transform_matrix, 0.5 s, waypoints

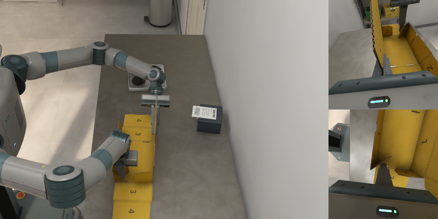R 549 -109 47, 0 17 -99, 100 0 0, 0. L 680 108 78, -2 -83 -55, -100 1 2, 3. Base. Camera 658 -1040 1316, 4 72 -69, 100 -1 4
right matrix: 0.002 1.000 -0.005 0.549 0.986 -0.001 0.168 -0.109 0.168 -0.005 -0.986 0.047; gripper: 0.000
left matrix: 0.014 -1.000 -0.016 0.680 -0.552 0.006 -0.834 0.108 0.834 0.020 -0.552 0.078; gripper: 0.003
base: 0.000 0.000 0.000

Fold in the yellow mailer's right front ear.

right matrix: 0.002 1.000 0.000 0.530 0.987 -0.002 0.160 -0.075 0.160 -0.001 -0.987 0.041
left matrix: 0.020 -1.000 -0.015 0.679 -0.551 0.001 -0.834 0.107 0.834 0.025 -0.551 0.076; gripper: 0.000
